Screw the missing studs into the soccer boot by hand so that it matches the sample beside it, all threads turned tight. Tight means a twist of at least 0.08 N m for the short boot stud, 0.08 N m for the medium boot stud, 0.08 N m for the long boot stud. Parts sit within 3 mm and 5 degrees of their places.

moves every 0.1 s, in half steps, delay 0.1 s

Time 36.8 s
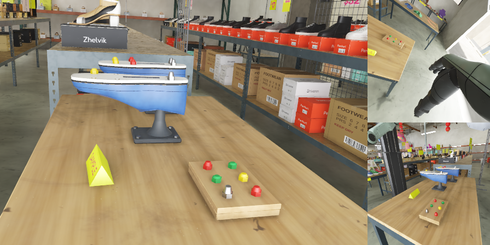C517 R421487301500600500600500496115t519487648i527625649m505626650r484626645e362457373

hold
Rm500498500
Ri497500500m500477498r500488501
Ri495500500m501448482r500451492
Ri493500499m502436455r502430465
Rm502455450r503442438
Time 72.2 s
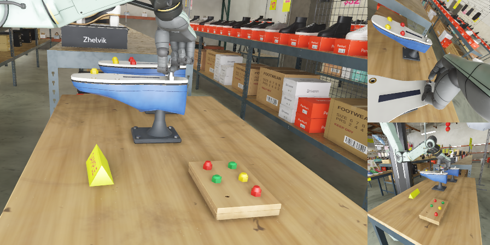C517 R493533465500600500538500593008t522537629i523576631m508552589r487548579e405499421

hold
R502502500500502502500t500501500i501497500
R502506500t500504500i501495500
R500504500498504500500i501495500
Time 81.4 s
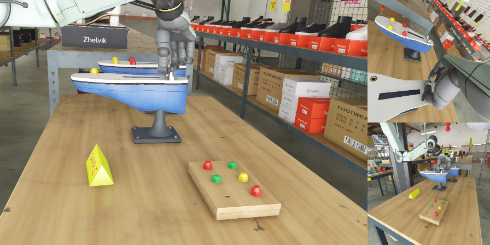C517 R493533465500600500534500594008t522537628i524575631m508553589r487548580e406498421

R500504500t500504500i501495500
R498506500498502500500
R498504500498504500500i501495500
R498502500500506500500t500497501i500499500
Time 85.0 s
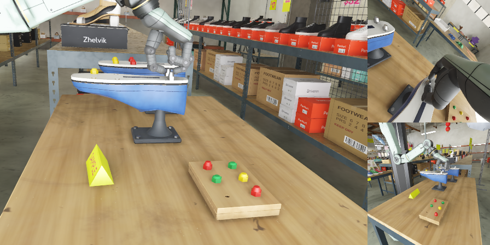C517 R493534464500600500593500536009t522537629i524576631m508553585r487550575e390504422

Ri500499500m500500502r500500503
R500502500t500504500i501495500
R500506500500502502500
R498506500i501494500
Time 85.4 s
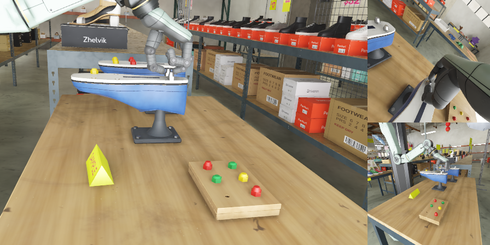C517 R493534465500600500593500536007t522538629i524575631m508552589r487549580e389504422

R498502500500504500500t500497500i500494500
R498500500500522500500t500499499i500499499
R498502498500548500500t501503498i501495497m500500498r500500498
R496502498500564500500t501508496i502492494m500500496r500500496
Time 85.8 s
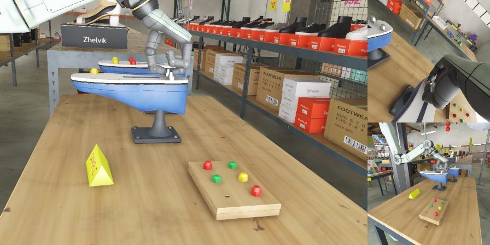C517 R493534465500600500596501528004t522538629i524571632m508552589r487549580e389504423

R496500498500566500500t501509496i502490495
R496500500500568500500t501509496i502489494m500500496r500500496
R496500500498572500500m500500496r500500497
R496500502498574500500m500500496r500500497
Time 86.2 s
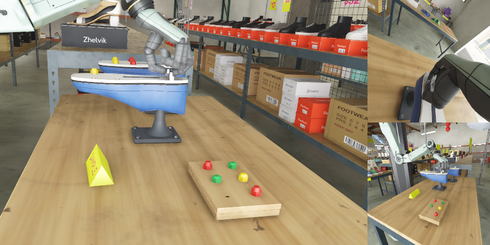C517 R492534464499600501598501479002t523540628i525571631m508552585r487549576e390503427

R496500502498576500500t500509497m500500496r500500497
R496500502498564500500m500500496r500501497
R498500502500534500500
Rm500501497r500501497
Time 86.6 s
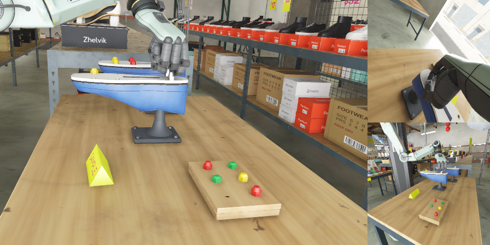C517 R492534464500600500573500431002t523541628i525571631m508553580r487549572e398500436

hold
hold
R500498500498498500500t500505498i501493497
R500494500500492500500t500501500i500499500m500500501r500500501
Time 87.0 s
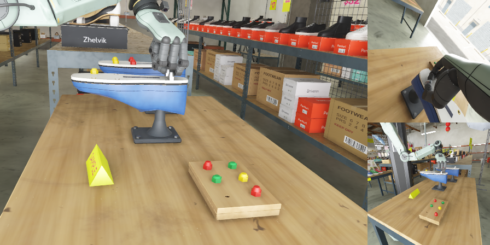C517 R492534464500600500570500428002t523541628i525571631m508554577r487550569e398499436

R500496500500464500500t500499500i500501500
R502498498500434500500
R500498498500424500500t500498500i500502500
R502498498502426500500t500498500
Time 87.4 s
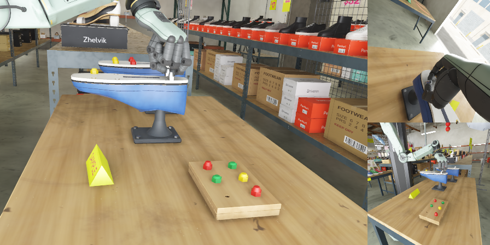C517 R492534464499600499587500450004t523540628i524572631m508554578r487550570e394501432

R502500500502428500500t500497500i500503500
R502502502502432498500t500499500i500503499
R502500502502434498500t500499500m500499504r500499503
R502500500502434500500i499501499m500499507r500499506
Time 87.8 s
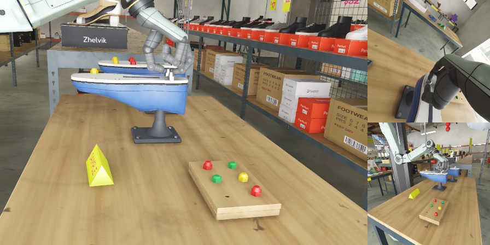C517 R492534465500600499600501503008t523538628i524575631m508554578r487550570e389504425

R502500498502434500500m500499508r500499507
R504500500502436500500t499500501m500500507r500499506
R502500502502434500500
R502500502500432500500m500500503r500500502
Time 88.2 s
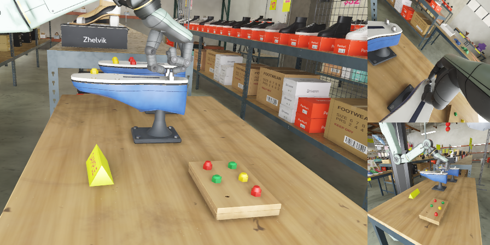C517 R493534465500600500586500551008t523537628i523576630m508552586r487549577e391504422

R502500502500430502500
R500498502502426502500r500500501
R500498500502438502500
R502500500500470502500
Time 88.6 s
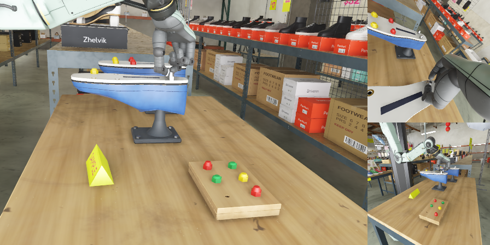C517 R493534465500600500546500589008t522537629i523576630m508552589r487548579e402500421

R500500500
R498500500500500500500
hold
hold
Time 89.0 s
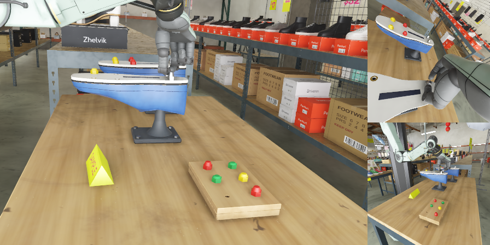C517 R493534465500600500534500594008t522537629i523576630m508552589r487548580e406499421

R500502500t500502500i500497500
R500506500500502500500t500504500i500495500
R498504500500504500500
R498500498500508500500t500498500i500495500
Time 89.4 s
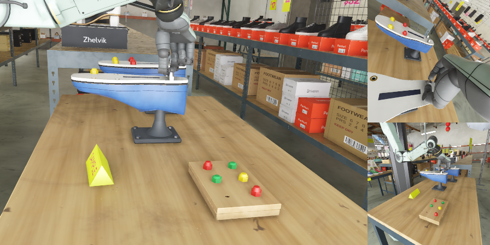C517 R493534465500600500535500594005t522539629i524574631m508552589r487548580e406499421

R500502498500534500500i501495500
R500502498500562500500t501500499i501498499
R498500498500572500500t501504498i501496498m500500498r500500498
R496500496500570500500t501505498i500496497m500500496r500500496
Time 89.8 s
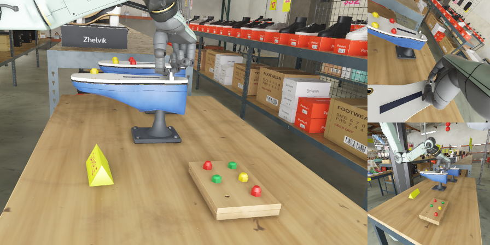C517 R493534465499600500557500582004t522538629i525570631m508552589r487548580e399501421

R496500496498568498500t501506498i501494497
R498500498498566498500i501493496m500500496r500500496
R498500498500566500500t500506498i501492496m500500496r500500497
R496500498500566500500i501491496m500500496r500500497
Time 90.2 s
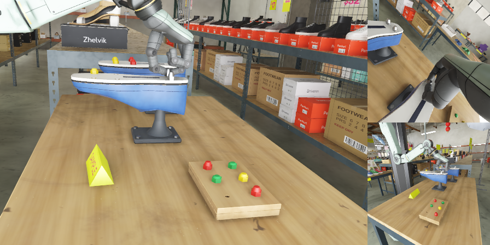C517 R493534465500600500591500542002t523540628i524571631m508552585r487548575e390504422

R496500498498566500500t500507498m500500497r500501497
R496502498498566500500t500507497i502490495m500501497
R496502500498568500500
R496502500498570500500t500508497i502489494m500501497r500501498
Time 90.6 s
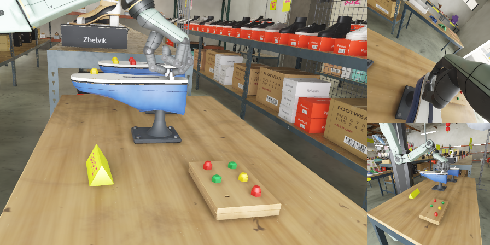C517 R492534464499600500600501492002t523541628i524571631m508552580r487549571e389504426

R496502500500574500500
R496502500500578500500
R498500500498564500500m500501498r500501498
R498500500498532502500
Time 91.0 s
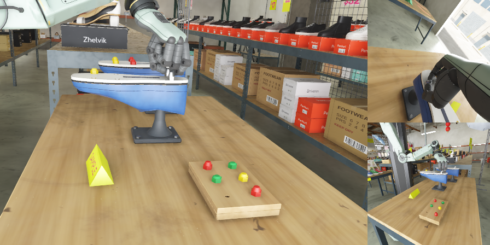C517 R492534464500600501579500439002t523541628i524571631m508553577r487550569e396501434

hold
hold
R500498498500498500500t500507498i502491495
R500496500500492500500t500503499i501496498
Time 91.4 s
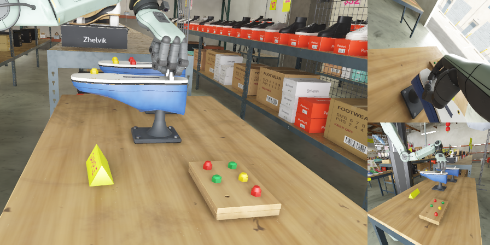C517 R492534464499600500570500428003t523541628i524571631m508554576r487551568e399499437

R500496498500464500500t500500499i500501500
R502496498502434500500t500499500
R502498498502424498500t500498500i500502500
R502500500502424498500t500498500
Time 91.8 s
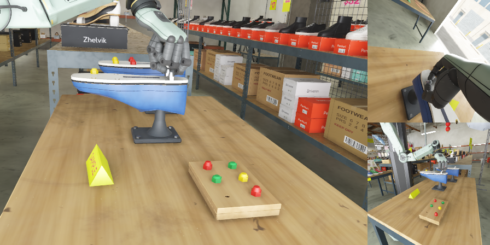C517 R492534464499600500586501449004t523540628i524572631m508554576r487551568e394501432

R502500502502428500500t499497500i499504500m500499503r500499502
R504498502502432500500t500498500i499504500m500499504r500499503
R504500500502432498500r500499503
R502500500502432498500m500499505r500499505
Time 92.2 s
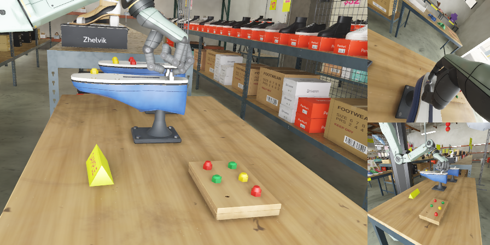C517 R492534464499600499600501502008t523538628i523575631m508553578r487550570e389504425

R500498500502434500500t499500500i500499499m500500507r500499506
R502498502502436500500m500500507r500499506
R504500502502434500500m500500505r500499505
R504500502502432500500
